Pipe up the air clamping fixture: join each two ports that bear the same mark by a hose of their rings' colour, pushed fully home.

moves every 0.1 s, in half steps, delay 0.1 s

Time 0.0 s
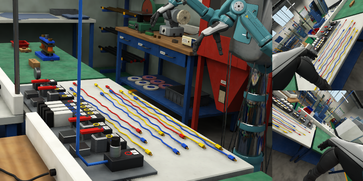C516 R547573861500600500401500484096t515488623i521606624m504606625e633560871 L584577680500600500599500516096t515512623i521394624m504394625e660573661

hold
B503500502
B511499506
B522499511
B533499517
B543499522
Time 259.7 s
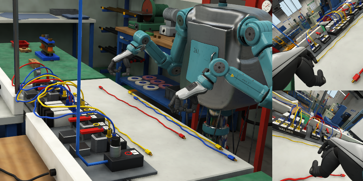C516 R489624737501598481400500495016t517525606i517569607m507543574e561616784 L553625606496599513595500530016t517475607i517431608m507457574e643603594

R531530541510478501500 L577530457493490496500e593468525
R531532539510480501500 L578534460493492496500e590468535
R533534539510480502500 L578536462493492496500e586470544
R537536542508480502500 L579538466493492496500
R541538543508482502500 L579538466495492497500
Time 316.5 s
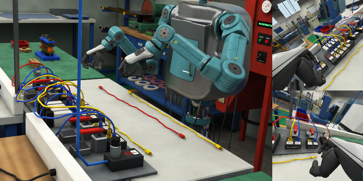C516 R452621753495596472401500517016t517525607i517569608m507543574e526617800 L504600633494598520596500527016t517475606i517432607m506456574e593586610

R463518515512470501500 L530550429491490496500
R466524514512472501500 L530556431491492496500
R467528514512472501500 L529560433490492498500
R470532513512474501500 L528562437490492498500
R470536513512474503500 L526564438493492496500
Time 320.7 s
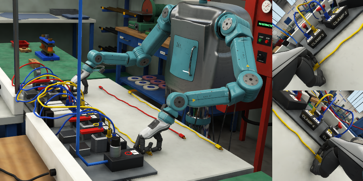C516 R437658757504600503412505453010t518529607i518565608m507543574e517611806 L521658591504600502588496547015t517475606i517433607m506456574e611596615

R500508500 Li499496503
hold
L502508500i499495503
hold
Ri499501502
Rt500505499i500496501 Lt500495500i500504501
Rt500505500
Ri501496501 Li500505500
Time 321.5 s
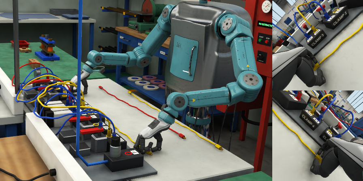C516 R437658757503600502412504453007t518531606i518563607m507543574e517611806 L521658591503600502588496547013t517473606i517433608m506456574e611595615

Ri501496501 Lt500498500i500505500
R504506501t500498499i500500501
Rt500500498i500499499m500500499 Lt500498500i500504501
Rt500501498i500498498m500500497 Lt500498500i500504501
Rt500503499i500497499 Lt500497500i500504501
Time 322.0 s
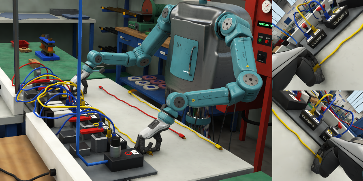C516 R437659757504600502412504453004t518532606i518560607m507543574e517611806 L521658591504600502588496547006t517469607i518439607m507456574e611596615

Rm500500497 Lt500497500i500502501
Rm500500497 Lt500500499i500501500m500500499
Rt500503499i500497500m500500497 Lt501498498i501502499m500500497
Rm500500497
Rm500500497 Lt501497499i501503499m500500497
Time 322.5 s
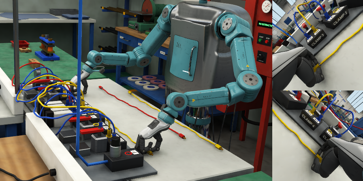C516 R437659757504600502412504453003t518533606i518559607m507543569e517611806 L521659591504600502588496547004t517467606i519441607m507456573e611596615

Rm500500497 Lm500500497
Lm500500497
Rm500501498 Li500503500m500500497
Lm500500497
Rt501504499i501496499m500501500 Lt500496498i500504499m500500497
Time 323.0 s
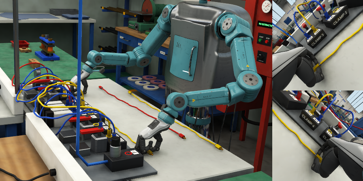C516 R437658757504600502412504453003t518534606i518559607m507544565e517611806 L521659591504600502588496547003t518467606i519441607m507456568e611596615

Rt501507497i501493497 Lt501493496i501507497
Rt501510495i502491495 Lt501490495i502509496m500499498
Ri502491496m500500499 Lm500499498
R502504500i502491496m500500498 L501504502i501509497m500499498
R502498500t501510496 L501498502
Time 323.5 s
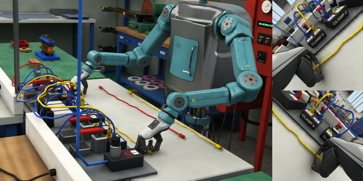C516 R437659757504600502412505453002t518534605i519558606m507545564e517611806 L521659591504600502588495547002t518466606i520442606m507455564e611596615

R502490500 L502490500m500500499
R500480500 L502480500i501509496
R500476500 L500476500
R500482500 L500484500
hold
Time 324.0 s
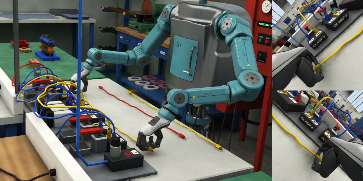C516 R437655757504600503412505453002t517535606i520558607m507545563e517610806 L521655591505600502588495547002t518466606i518443607m507455563e612594614

hold
hold
R500482500497500505500 L500482500497500505500
R500464500496500509500 L500464500496500509500
R500456502496500507500 L500454502
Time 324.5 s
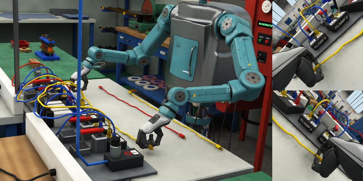C516 R437653757503600502412504453002t517535606i520558607m507545563e517610807 L521653591503600502588496547002t518466606i518443607m507455563e613594613

R498454501498500501500 L498452501
R493448502 L493446502501500502500
R491440504497500497500 L489440503
R488430505 L486432507504500501500
R484422506497500497500 L483422508506500501500
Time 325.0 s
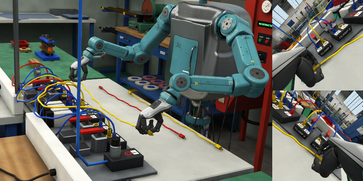C516 R435638758501600499412500453002t517535606i520558607m507545563e515608809 L520638592499600501588500547002t518466606i518443607m507455563e614589611

R480412507495500497500 L479410509505500503500
R475402508493502496500 L475402510505500503500
R467398508493506496500 L467398510507500504500
R460400504491510496500 L459400508511498505500
R449408497487520495500 L446410501513492505500
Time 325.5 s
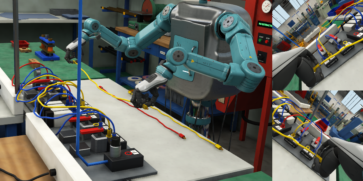C516 R429614759503600493410500456002t517535606i520558607m507545563e504599809 L513614595496600507588500547002t518466606i519443607m507455563e608584607

R440422493485528494500 L437422496513488507500
R437444488487534495500t502510494 L434444492513486507500
R440464485486536497500 L435462488512484509500
R443478481486536499500 L437478486512482509500
R443486481485536500500 L439486487510482509500
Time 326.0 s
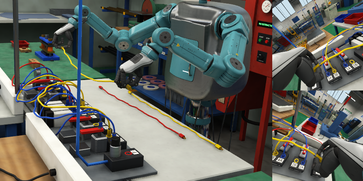C516 R415598757505598481402501478001t518535606i520558607m507545563e491589799 L498598594490598516583500556002t518466606i518443607m507455563e590580608

R445492480487536501500 L439492489510484509500
R448494479487536501500 L438494493510484511500
R448494477485536502500 L436496498510484511500
R449494475485536502500 L435496502510482511500
R451496473484536504500 L432496508509482513500
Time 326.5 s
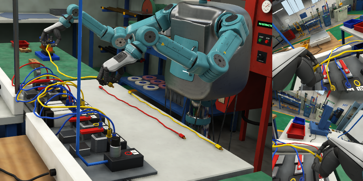C516 R400595751497595468401500511001t518535606i520558607m507545563e486584788 L481596592479595524574499567002t518466606i519443607m507455563e575578613

R452498471484536506500 L431496512511484513500
R454498470484536506500 L430498517511484513500
R457498466484536506500 L426498523511484515500
R461500465485536509500 L427500529511482515500
R465500466485534511500 L431500538511482515500e461490533
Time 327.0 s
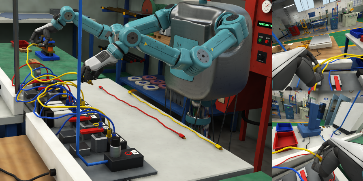C516 R386594742479588458411501545001t518535606i520558607m507545563e484578776 L460595597463588530562500579002t518466606i519443607m507455563e561575621

R476500471484534513500 L439500553510484517500
R491500477482534514500 L450500568510486519500
R513502483482532514500 L467500589510486519500
R530502489484528515500 L484502603510486519500
R546502497486524513500 L503502610510488519500
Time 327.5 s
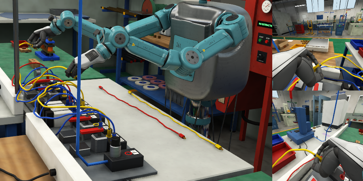C516 R383594735457578455428500569001t518535606i520558607m507545563e485579768 L447594614446578531550500587002t518466606i519443607m507455563e554578630

R557502504488520514500 L515502613510492517500
R564502510489516512500 L526502610509494515500e522548520
R567502513491512512500 L532502609507494512500e524538512
R569506513493510513500 L537506606507496512500e522538518
R569512513493512513500 L537512608507496514500e520536518
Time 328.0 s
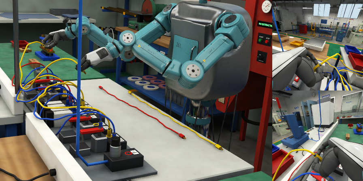C516 R398594737441567455439499579001t518535606i520558607m507545563e496597771 L452594643433567532543500590002t518466606i518443607m507455563e559592636

R569520513493514513500 L536520604507496514500e521538522
R567532511494514515500e561556521 L537532598509496515500e524548535
R564550510495516519500e561550538 L535548589510498517500e536556544
R556566508497518522500e562544538 L532564578509498521500e548558545
R542584504500520525500e563538522 L524584553507498520500e557554537
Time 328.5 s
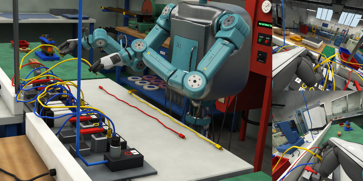C516 R415602741426555461451496587001t518535606i520558607m507545563e511611777 L461602669423554534540500592002t518466606i519443607m507455563e566604644

R527598499502520523500t503510495e548526514 L515596529508500518500e559546529
R512600495504518524500e523512506 L506600510508500517500e551536525
R500594494505516522500e509504490 L496596499506500516500e537526524
R482582491504512516500e491496469 L482582491505500514500
R465564485503510511500e476484457 L467566483504502509500
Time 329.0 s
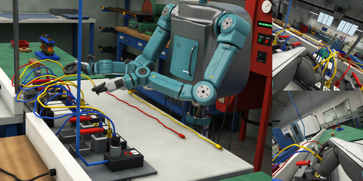C516 R419624741412540474466485593002t519535606i520558607m507545563e521617780 L463623674416540535539500592002t518466606i518443607m507455563e579615652

R452542484 L456542477503500505500
R451524483500502502500 L455524474
R462512488 L466510481500500500500
R475506492 L477504486
R486504497 L487504493
